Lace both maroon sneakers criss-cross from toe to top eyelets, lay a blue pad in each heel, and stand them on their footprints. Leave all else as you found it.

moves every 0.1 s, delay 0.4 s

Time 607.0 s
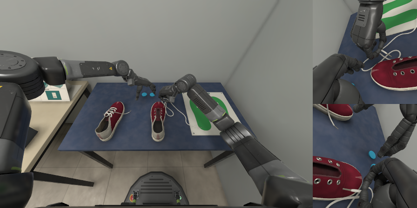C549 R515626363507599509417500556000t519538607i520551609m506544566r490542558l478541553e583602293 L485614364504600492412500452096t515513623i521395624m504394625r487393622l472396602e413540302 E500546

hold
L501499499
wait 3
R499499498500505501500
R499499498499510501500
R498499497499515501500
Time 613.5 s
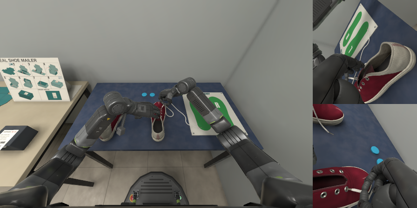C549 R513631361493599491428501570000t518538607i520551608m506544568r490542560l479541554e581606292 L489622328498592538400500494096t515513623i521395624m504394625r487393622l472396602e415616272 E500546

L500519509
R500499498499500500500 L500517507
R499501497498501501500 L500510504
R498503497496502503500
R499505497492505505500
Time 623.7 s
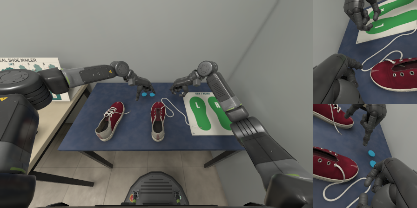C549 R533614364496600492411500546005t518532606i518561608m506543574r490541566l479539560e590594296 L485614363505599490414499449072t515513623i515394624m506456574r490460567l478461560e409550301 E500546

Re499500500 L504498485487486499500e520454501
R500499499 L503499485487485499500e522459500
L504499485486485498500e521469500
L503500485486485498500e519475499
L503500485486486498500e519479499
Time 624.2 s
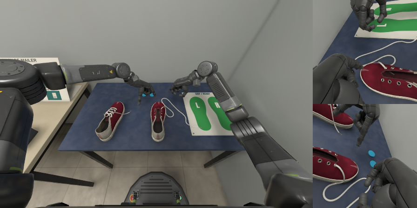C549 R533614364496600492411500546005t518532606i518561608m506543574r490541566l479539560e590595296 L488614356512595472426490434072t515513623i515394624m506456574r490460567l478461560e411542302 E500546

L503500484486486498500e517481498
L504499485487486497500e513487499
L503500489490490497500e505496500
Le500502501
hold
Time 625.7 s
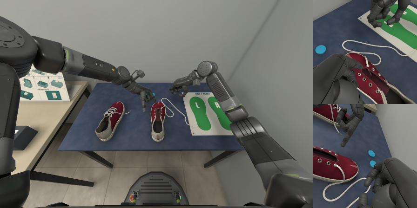C549 R533614364496600492411500546005t518532606i518561608m506543574r490541566l479539560e590594296 L493614344537577448453466418072t515513623i515394624m506456574r490460567l478461560e423522301 E500546

L531485502504494483500e492517503
L529484504504492484500e491519503
L527484505504490484500e491522503
L522484507503488486500e490524503
L517488506500487489500e489526502
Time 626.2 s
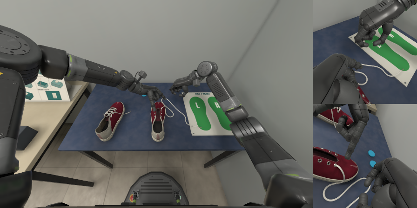C549 R533614364496600492411500546005t518532606i518561608m506543574r490541566l479539560e590595296 L508609344556569454451483415072t515513623i515394624m506456574r490460567l478461560e421528303 E500546

L512490506498487492500e487525500
L507494504496487495500
L502499501494488498500e487526498
L497503499492490502500e487526497
L489509498490491507500e485525495
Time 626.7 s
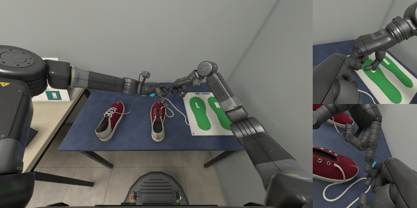C549 R533614364496600492411500546005t518532606i518561608m506543574r490541566l479539560e590595296 L520602348577555469466497406072t515513623i515394624m506456574r490460567l478461560e417538304 E500546

L480514497488494511500e486522494
L471516495487497514500e484518492
L467515492487500516500e484515491
L466513487487503515500e485514491
L468509484487506513500e487511492
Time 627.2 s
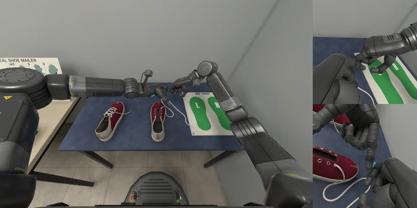C549 R533614364496600492411500546005t518532606i518561608m506543574r490541566l479539560e590595296 L519603350581555477484484403072t515513623i515394624m506456574r490460567l478461560e410550302 E500546

L470506481487508510500e489509493
L474502480488509508500e490508493
L479499481489509505500e492507494
L483497483491508503500e494506495
L487497486493507502500e495503496
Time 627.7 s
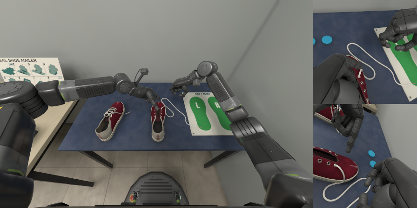C549 R533614364496600492411500546005t518532606i518561608m506543574r490541566l479539560e590594296 L503610344565565461488458410072t515513623i515394624m506456574r490460567l478461560e403557298 E500546

L491497490496505502500e498503498
L495498494498503501500e499502499
hold
hold
hold
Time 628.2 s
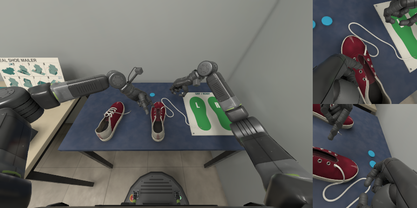C549 R533614364496600492411500546005t518532606i518561608m506543574r490541566l479539560e590595296 L493610335555561443479444420072t515513623i515394624m506456574r490460567l478461560e398560295 E500546

L508510499
L515520500
L518525500
L515520500
L508512500
L503504499500500500500
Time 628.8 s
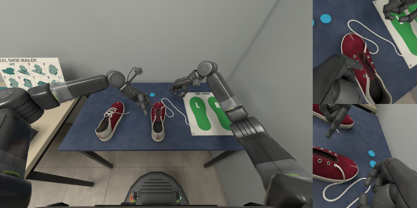C549 R533614365496600492411500546005t518532606i518561608m506543574r490541566l479539560e590595296 L493611334553561441478443421072t515513623i515394624m506456574r490460567l478461560e399561295 E500546

hold
hold
hold
L503504500
L506508500
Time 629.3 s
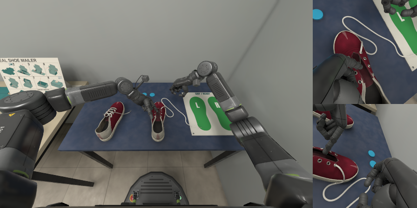C549 R533614364496600492411500546005t518532606i518561608m506543574r490541566l479539560e590595296 L499620334553561441478442421072t515513623i515394624m506456574r490460567l478461560e403566297 E500546

L508511499
L508510500
L507510501500499499500
L505509502500497498500
L503506503499496497500
L501502505499496498500
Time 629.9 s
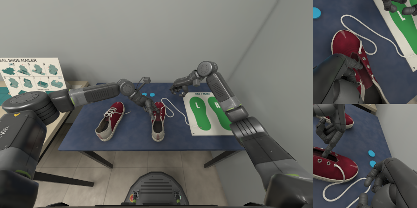C549 R533614364496600492411500546005t518532606i518561608m506543574r490541566l479539560e590595296 L501623334553561441478442421072t515513623i515394624m506456574r490460567l478461560e405568298 E500546

L500499504500499503500
L501497503500502509500e513486510
L502496502500505515500
L503496501500506518500i500498499
L503497500500507519500
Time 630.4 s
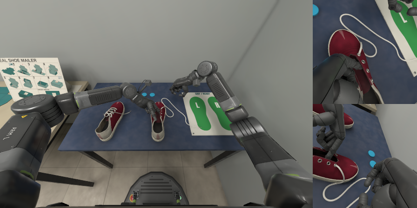C549 R533614364496600492411500546005t518532606i518561608m506543574r490541566l479539560e590595296 L503627336557558443480442421072t515513623i515395624m506456574r490460567l478461560e407571298 E500546

L503497500500507519500i499498499
L503497500500507520500
L504497499501507520500i499496498
L504498499501508519500i499495498
L504498499500508519500
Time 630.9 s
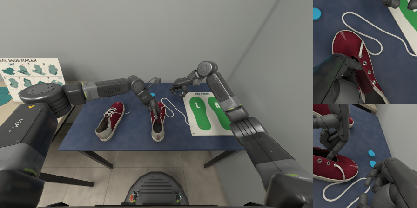C549 R533614364496600492411500546005t518532606i518561608m506543574r490541566l479539560e590595296 L503626337538569439488438422071t515513623i516396624m506456574r490460567l478461560e416563305 E500546

L504498499500507519500i499494498e539487505
L504497498500506517500i500495498e539488504
L503496499500505514500
L502495499500504510500
L501496499500502506500i500499500
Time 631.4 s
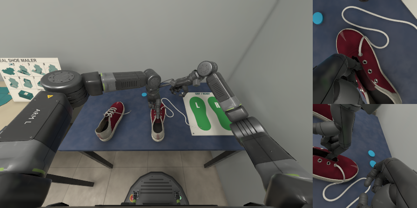C549 R533614364496600492411500546005t518532606i518561608m506543574r490541566l479539560e590595296 L504626338505576436499436423072t515513623i515396624m506456574r490460567l478461560e434556310 E500546

L500497499500501502500
Li500502501
Li500503501
hold
hold
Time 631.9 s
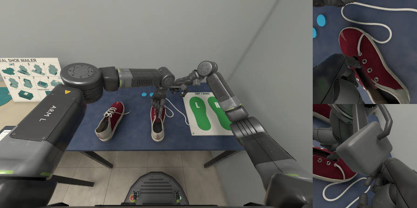C549 R533614364496600492411500546005t518532606i518561608m506543574r490541566l479539560e590595296 L505624337483575436508436424074t515513623i515391622m506456574r490460567l478461560e447551311 E500546

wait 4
L498499498
hold
Li501500500
hold
hold
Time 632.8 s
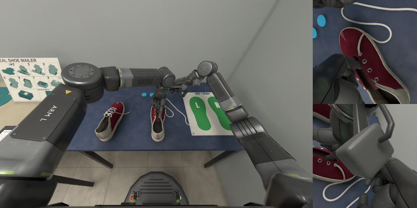C549 R533614364496600492411500546005t518532606i518561608m506543574r490541566l479539560e590595296 L505624337483575436507436424072t515513623i515394623m506456574r490460567l478461560e448551311 E500546

R506499499 L500492499
R513499499 L501484499t500497501i499509502
R516498499 L502479499501501499500t500492502i499515502
R513498499 L501480500502503498500t500488501i500517496
R507499499 L496484504504507495500t500489501i500513492
R502499499 L492490509506511492500t500491499i501511485
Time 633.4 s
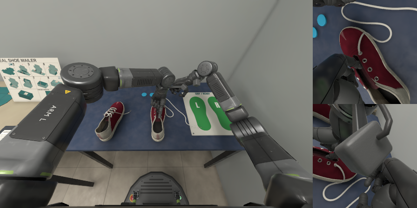C549 R534614364496600492411500546005t518532606i518561608m506543574r490541566l479539560e590595295 L505623337483575436507436424072t515513623i516394623m506456574r490460567l478461560e447551311 E500546

L488495512507514490500t500491494i501511487
L487497513507516490500t500489486i501510491
L487498513508516490500t500489484i501510497
L488498513508516490500t500490487i501509499e474500496
L487498513508516490500t501489494i501512500
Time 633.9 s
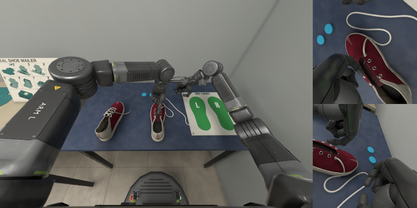C549 R539614365496600492411500546005t518532606i518561608m506543574r490541566l479539560e593594294 L504615339482579441497440420047t515499625i515417617m506456574r490460567l478461560e442547311 E500546

L487497513508516490500t502489498i501505500
L487498513508516490500t502489499i501505500
L487497513508516490500t501492500i500504500
L486498513508516490500t500494500
L486498513508516489500t500499500i500502499
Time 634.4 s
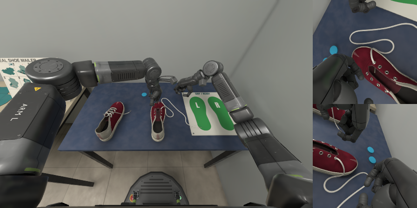C549 R539614365496600492411500546005t518532606i518561608m506543574r490541566l479539560e593594294 L498615347482589458465454418022t516482607i517433608m506457574r490460567l478461560e429547309 E500546

L486498513508516489500t500501499i501504498m500500498r500499498l500500498
L487498513507516490500t500499500i500501500m500499500r500499500l501500500
L487499513507516490500t500498500m500500501
L487499513508516490500t500497499i500501500m500500499r500500499l501500500
L488499511507513492500t500498500i500499500m500500501r500501500
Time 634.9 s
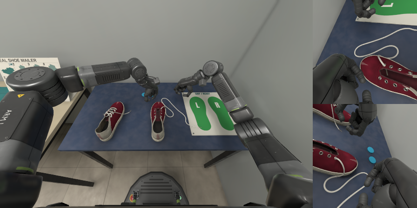C549 R539614365496600492411500546005t518532606i518561608m506543574r490541566l479539560e593594294 L492615354489596475437474427006t517469607i518440608m506457574r490460567l478461560e417552305 E500546

L491498508505511494500t500498500
L494498505504507495500m500500501r500500501
L497499503503505497500l500500501
hold
L499499500
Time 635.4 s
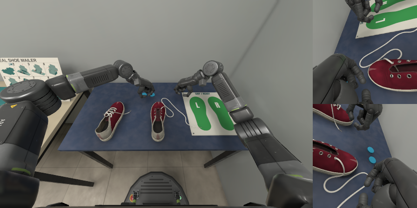C549 R539614365496600492411500546005t518532606i518561608m506543574r490541566l479539560e593594294 L486615362500599489417494445004t517467606i518441608m506456573r490460566l479461559e409560301 E500546

hold
hold
hold
hold
hold
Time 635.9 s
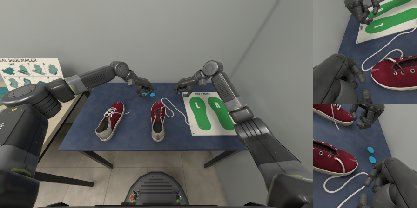C549 R539614365496600492411500546005t518532606i518561608m506543574r490541566l479539560e593594294 L485614364504600493413500451003t517466606i518440608m506456574r490460567l479461560e408562300 E500546

L501499499
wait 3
R493502498497501502500 L500498498
R487505498493502505500
R480509498488503508500
R476510498486504510500
R473512498485505511500
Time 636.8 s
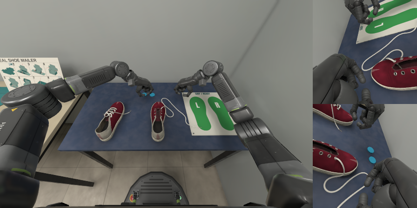C549 R539614365496600492411500546005t518532606i518561608m506543574r490541566l479539560e593594294 L485614364504600493413500451003t517466606i518440608m506456574r490460567l479461560e408562301 E500546

R473512497485505512500
R473513497485505512500 L500499499
R473514496485505511500
R472518494486504510500
R473523492488504509500
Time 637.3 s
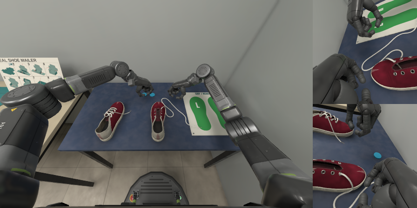C549 R528619363480594471415498552005t518532606i518561608m506543574r490541566l479539560e586596297 L485614364504600493413500451003t517466606i518440608m506456574r490460567l479461560e408562300 E500546

R479526490492503506500
R486526489
R493521491
R496514494
R499506497
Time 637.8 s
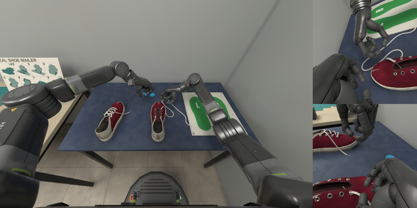C549 R513628359462579452419497559005t518532606i518561608m506543574r490541566l479539560e575600297 L485614364504600493413500451003t517466606i518440608m506456574r490460567l479461560e408562300 E500546

hold
hold
Rt500503500i500497500
Rt499505500i500495500
Ri500495500
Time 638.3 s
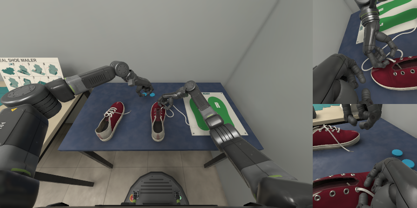C549 R510637357461578451420497560005t518532606i518561608m506543574r490541566l479539560e573605294 L485614364504600493413500451003t517466606i518440608m506456574r490460567l479461560e408562301 E500546

Rt500503500i501495500
Ri501495500
Ri501495499
Rt500502500i500495499
Rt500503500i500495499
Rt500504500
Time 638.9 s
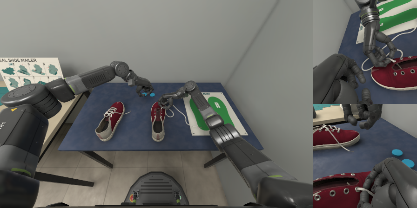C549 R511637357461578451420497560000t517537606i519556608m506543574r490541566l479539560e573605294 L485614364504600493413500451003t517466606i518440608m506456574r490460567l479461560e408562301 E500546

Rt500505499i501495498
Rt500501499i500499499
R500499499t500504497i501496497m500500499r500500499l500500499
Rt500505497i501495497m500500497r500500497l501500497
Ri501495497
Rm500500497r500500497
Rm500500497r500500497l500500498
Rm500500497l500500498
Rm500500497r499500497l500500498
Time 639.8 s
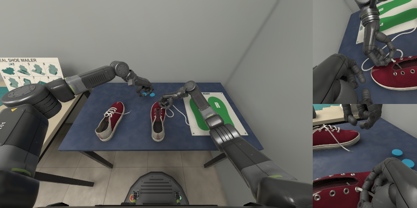C549 R511637357461578451420497560000t518539607i519552608m506543572r491541565l479539558e573605294 L485614364504600493413500451003t517466606i518440608m506456574r490460567l479461560e408562301 E500546

R500499499502500499500m500500497r499500497l500501498
R500498499505500496500m500500497l500501498
R500497499509500492500r500501498l500501498
R499496498513500489500m500501498
R499496498514499488500l500501499
R499497498515499488500r500501499
R498497498515499488500
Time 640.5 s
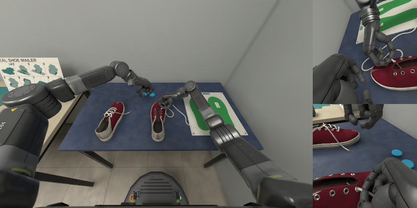C549 R511637357463580453420497560000t518539607i519551608m506544566r490540559l479540554e574606293 L485614364504600493413500451003t517466606i518440608m506456574r490460567l479461560e408562300 E500546

R499497498515499488500r500501499
R499496498515498488500
R499497498515497489500
R498497498514496490500
R498497498513496491500e506498500
